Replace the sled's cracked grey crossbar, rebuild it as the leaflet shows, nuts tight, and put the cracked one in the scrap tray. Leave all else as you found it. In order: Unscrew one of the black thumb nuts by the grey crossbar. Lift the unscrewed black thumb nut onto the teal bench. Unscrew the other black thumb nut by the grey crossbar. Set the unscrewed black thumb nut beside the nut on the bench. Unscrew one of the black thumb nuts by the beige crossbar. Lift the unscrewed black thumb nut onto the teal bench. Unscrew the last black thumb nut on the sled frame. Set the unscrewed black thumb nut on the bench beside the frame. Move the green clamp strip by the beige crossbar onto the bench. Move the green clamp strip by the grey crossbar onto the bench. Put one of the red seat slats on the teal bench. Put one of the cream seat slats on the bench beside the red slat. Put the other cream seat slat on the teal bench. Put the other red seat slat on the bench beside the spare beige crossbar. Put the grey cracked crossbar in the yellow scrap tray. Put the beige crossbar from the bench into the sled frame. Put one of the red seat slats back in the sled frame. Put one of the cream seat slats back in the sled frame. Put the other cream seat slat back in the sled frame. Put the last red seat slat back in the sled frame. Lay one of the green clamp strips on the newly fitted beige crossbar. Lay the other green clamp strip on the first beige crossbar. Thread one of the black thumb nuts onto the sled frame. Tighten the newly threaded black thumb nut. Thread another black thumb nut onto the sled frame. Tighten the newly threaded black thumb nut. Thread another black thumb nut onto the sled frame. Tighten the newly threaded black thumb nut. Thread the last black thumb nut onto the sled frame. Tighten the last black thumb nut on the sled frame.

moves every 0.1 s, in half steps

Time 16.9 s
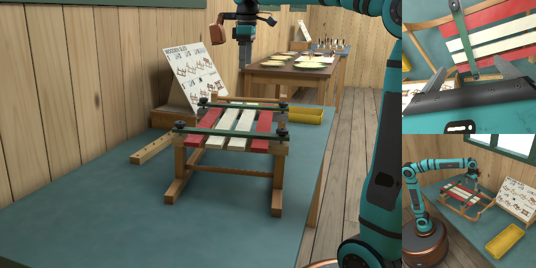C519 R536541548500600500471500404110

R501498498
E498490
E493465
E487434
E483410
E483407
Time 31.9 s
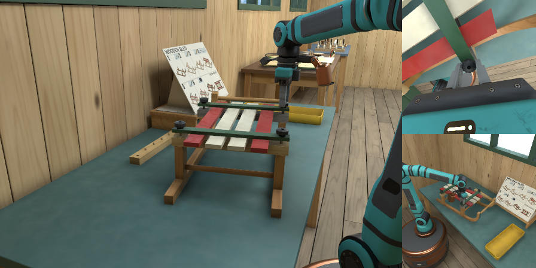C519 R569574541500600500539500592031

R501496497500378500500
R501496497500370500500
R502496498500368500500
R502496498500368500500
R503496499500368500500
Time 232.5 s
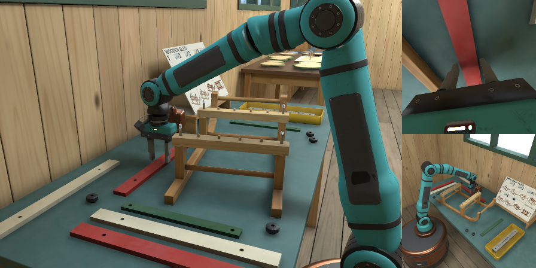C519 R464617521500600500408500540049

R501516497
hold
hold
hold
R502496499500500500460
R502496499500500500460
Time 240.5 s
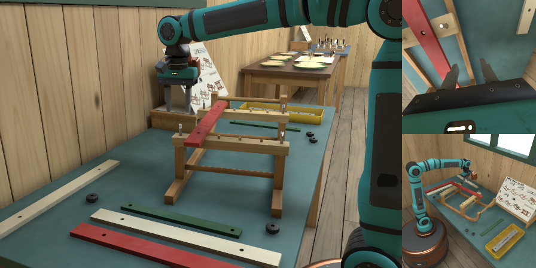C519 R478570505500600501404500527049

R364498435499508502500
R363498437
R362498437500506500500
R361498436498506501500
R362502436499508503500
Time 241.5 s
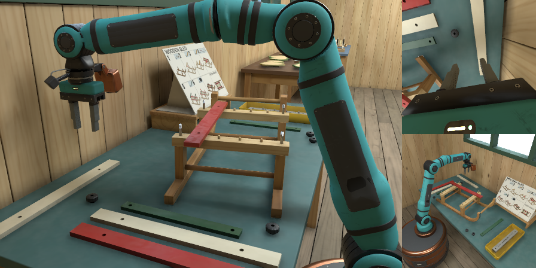C519 R417577478501600500407501537049

R403594454501506502500
R421614465499506503500
R445622477
R468618485
R486598493
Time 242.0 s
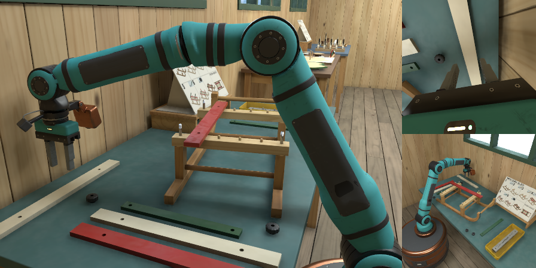C519 R402602471500600500408500540049

R497570497
R502542499
R503516501
hold
hold
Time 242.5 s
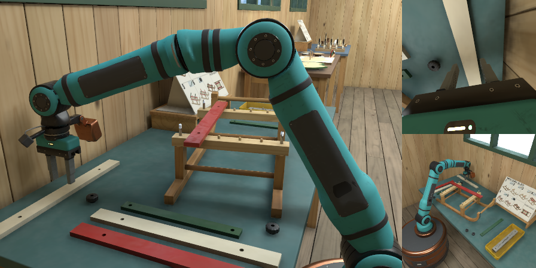C519 R402610471499600500408500540049

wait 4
R503496501
hold
hold
R503508501500502500500
R503520503
R501534502
R501540502
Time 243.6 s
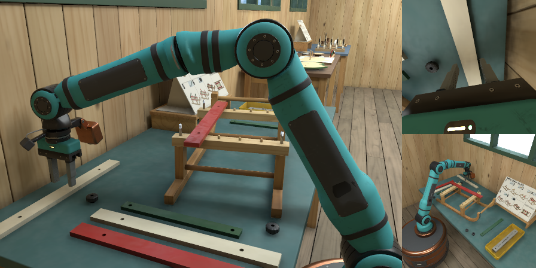C519 R402613472500600500409500541049

R500538500
R503530501
R502516499
hold
R502498499
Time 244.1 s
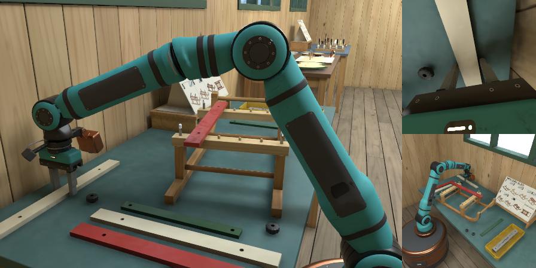C519 R402620472500600500409500540049

hold
hold
R503498501500500500460
R503498501500500500460
R502498499500500500460
R500496500500500500490
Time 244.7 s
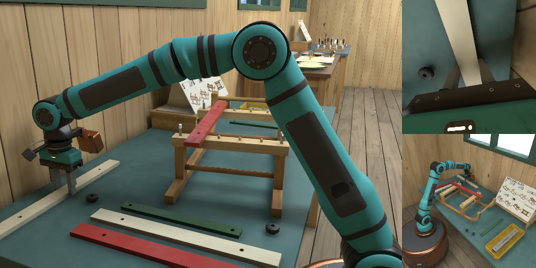C519 R402620472500600500409500540041

R500496500500500500490
R500496500500500500490
R503494501
R503488501
R503478501
R502464499
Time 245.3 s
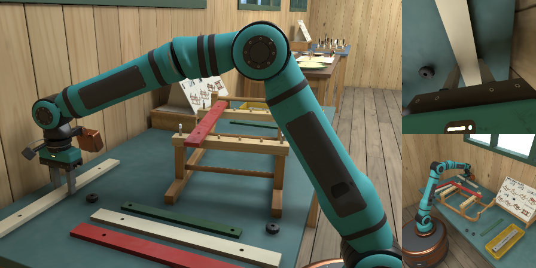C519 R402619472500600500409500540041

R502460499
R502464499
R502476499
hold
hold
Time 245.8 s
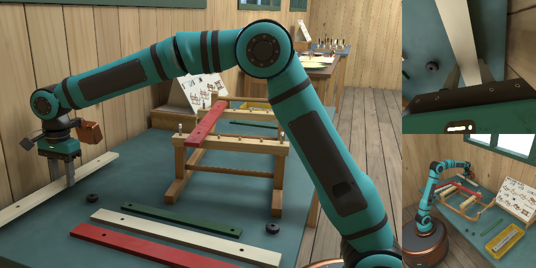C519 R402612472500600500409500540041

hold
R503482501
R503464501
R508432503
R513406505500498500500
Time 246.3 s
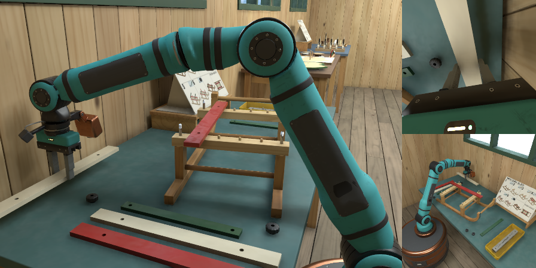C519 R402605472500600500409500540041

R528380509
R544368516500496500500
R567370523500496500500
R585378531500494500500
R605398539500494500500
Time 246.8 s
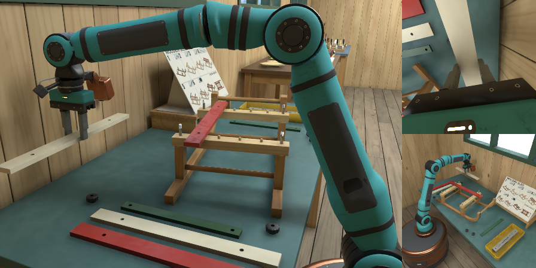C519 R415577477499600500407500537041

R619418542500494500500
R630438546500494500500
R636454548502494499500
R641468552501494497500
R644480550501494497500
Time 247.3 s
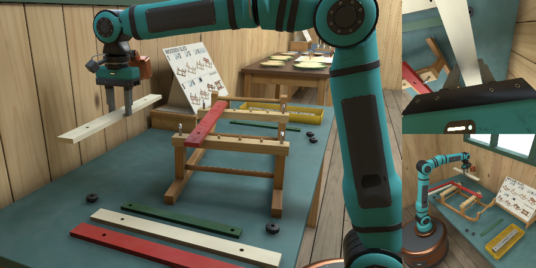C519 R445566488499600500405500533041

R643488552499494498500
R644494550500494500500
R643498552502494499500
R645498553502494499500
R644498552502494499500
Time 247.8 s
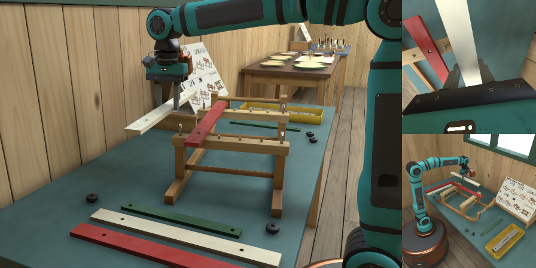C519 R477565499499600499404499528041

R644498551502494499500
R645498550501496498500
R645498552501496498500
R637504548
R625514544
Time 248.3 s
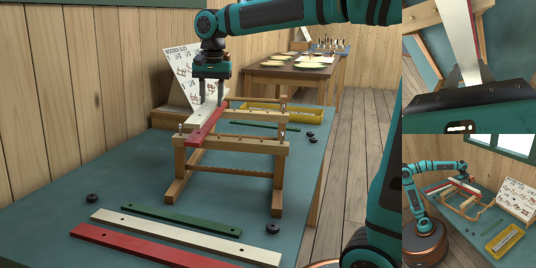C519 R509566511499600499403499525041

R595532534501498498500
R563546521
R530548511
R512538505
R504522501
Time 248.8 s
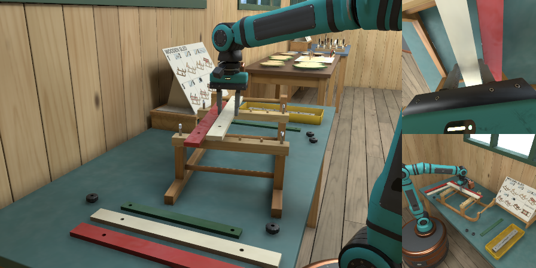C519 R520575515500600500403500524041

hold
hold
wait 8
R501496496
hold
hold
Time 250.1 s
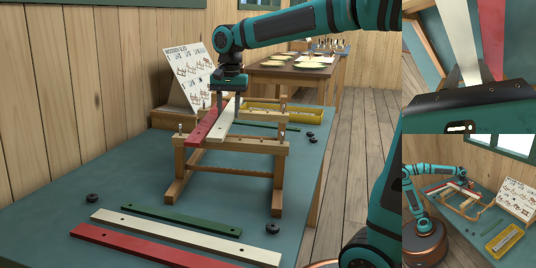C519 R520576514500600500403500524041

hold
R500500498500498502500
R500502498
hold
R502500500500502500500
R502502500
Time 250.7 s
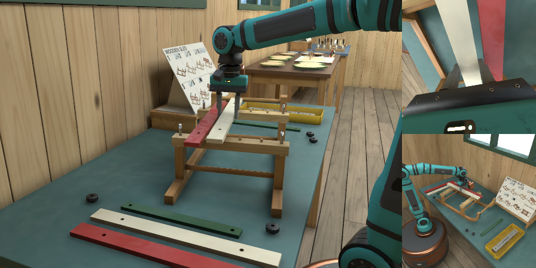C519 R520577514500600500403500523041

R501506498500502500500
R501510498
R501512498
R502514500
R502514500
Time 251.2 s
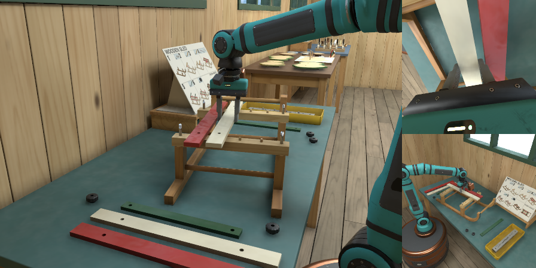C519 R520580514500600500403500524041

R501510498
hold
hold
R501502498500500500510
R502502500500500500508
hold
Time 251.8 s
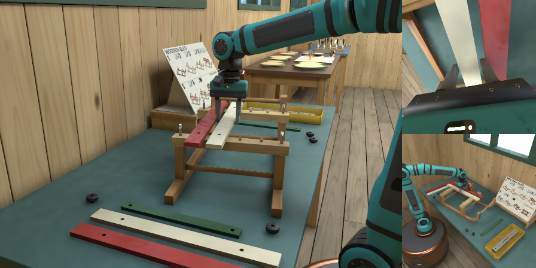C519 R520581514500600500403500524049

hold
R501496498
R501484498
R499470496
R496452484
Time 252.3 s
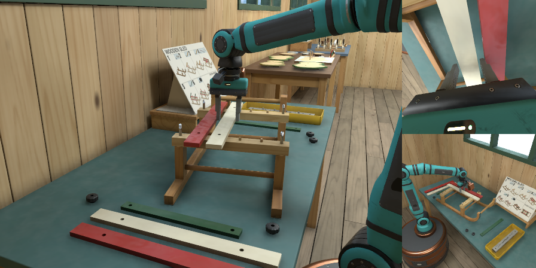C519 R520578514500600500403500524049

R490442467500496500500
R478450435500486500500
R466466403500476500500
R455482375500462500500
R452492362500450500500
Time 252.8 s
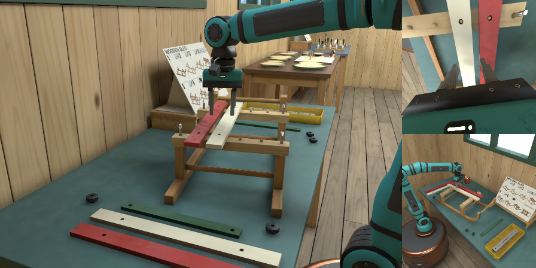C519 R513570496500600501400500507049

R450496357500442500500
R448498355498440502500
R448498354498438502500
R449500356498438502500
R448504356498438501500
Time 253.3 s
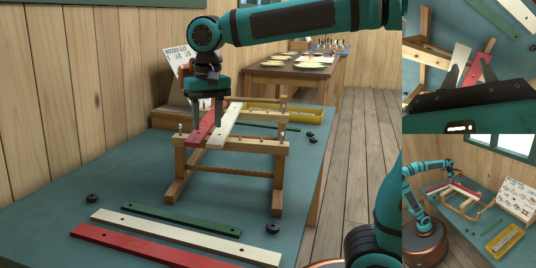C519 R501570463500600501408501460049

R447510356497438501500
R449524359497438501500
R452538362497438501500
R455562372497438500500
R458582384497440500500
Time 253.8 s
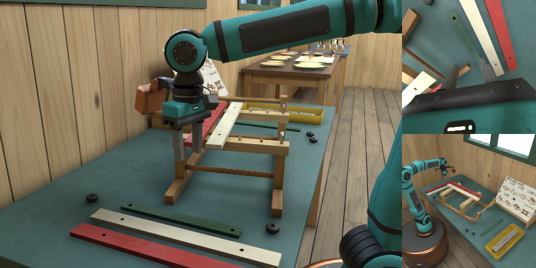C519 R489578433500600501438501422049

R466606404497448500500
R473622426498458501500
R484624451498472501500
R492614472498484501500
R499588489
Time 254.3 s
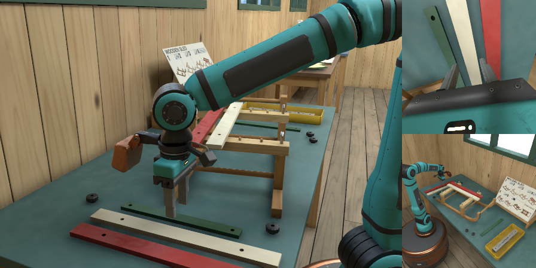C519 R484602420501600501459501409049

R501560497
R502530499
hold
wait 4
R501498502
R502498504
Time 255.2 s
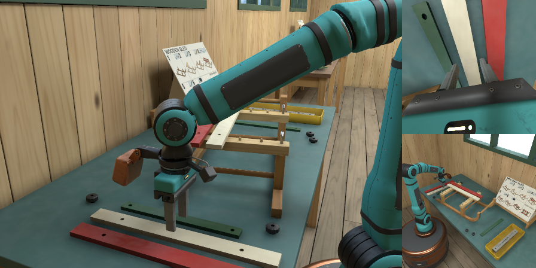C519 R484610419500600500460500408049

hold
hold
hold
R502508499
R502520499
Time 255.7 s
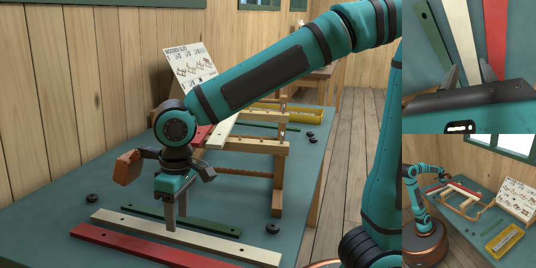C519 R484611419500600500460500408049

R502534499
R503540501
R503536501
R503528501
R502516499
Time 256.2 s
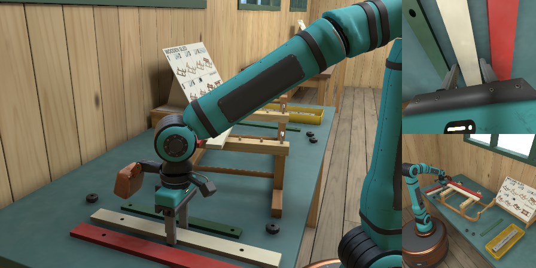C519 R484619419500600500460500408049

hold
hold
hold
R503498501499500503460
R503498501498500501460
R503498501500500500460
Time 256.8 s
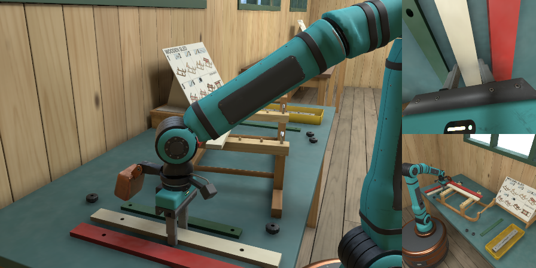C519 R485620419500600500460500408041

R500498500500500500490
R502498499500500500490
R502498499500500500490
R503496501
R503492501
R501484502
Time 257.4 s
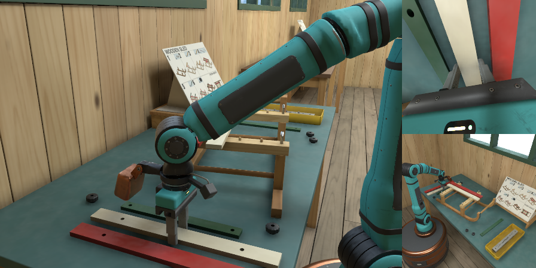C519 R485619419500600500460500408041

R500472500
R502462499
R502462499
R503468501
R501480502
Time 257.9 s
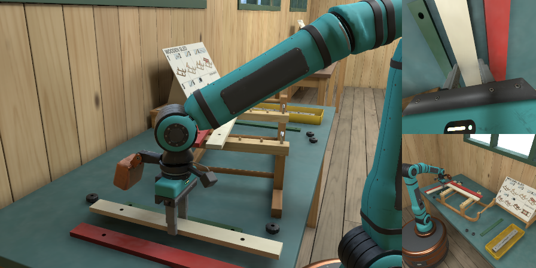C519 R485613419500600500460500408041

hold
hold
hold
R502482499
R503462501
R505428507
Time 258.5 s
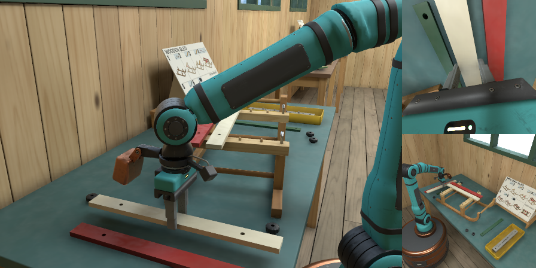C519 R485608419500600500460500408041

R508402514
R516376526
R525364542
R537366565
R548378586
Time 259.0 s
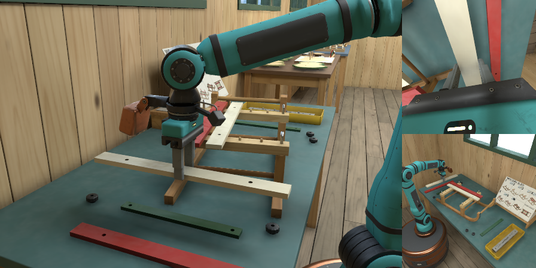C519 R489581429500600500460500408041

R558400603500508500500
R564420618500520500500
R571444628502546499500
R574460635502572499500
R577478638502588499500
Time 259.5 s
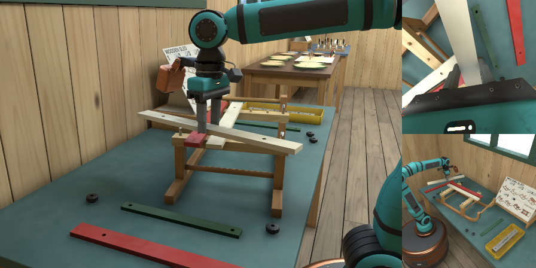C519 R504566456499600499433498426041

R577488641502594499500
R577496640503596497500
R578498640502598497500
R578500641504596497500
R578500640503592499500
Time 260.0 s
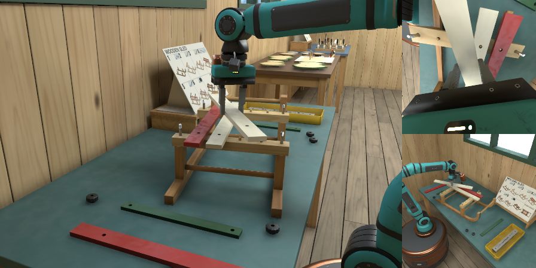C519 R521565487499600499400499492041

R575506635502574498500
R569512624502554498500
R553532599502530498500
R537548566
R520552534
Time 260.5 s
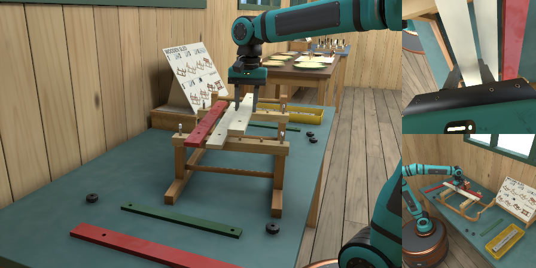C519 R533570509499600499403499524041

R510542514
R503524503
hold
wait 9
R501498498
R501498496
